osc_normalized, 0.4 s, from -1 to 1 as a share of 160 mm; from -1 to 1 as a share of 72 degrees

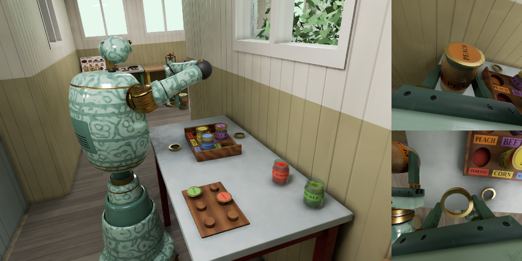R 407 -36 224, 4 5 -100, -27 -96 -6, 70. L 563 47 172, 81 -47 -34, -50 -87 0, 67. Base. Camera -563 -1125 662, 67 63 -40, 67 -74 -6

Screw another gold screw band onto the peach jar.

[0.456, -0.080, 0.341, 0.020, -0.019, 0.060, -0.10, -0.167, -0.376, -0.001, 0.004, 0.002, -0.105, 0.00, 0.000, 0.000, 0.000]
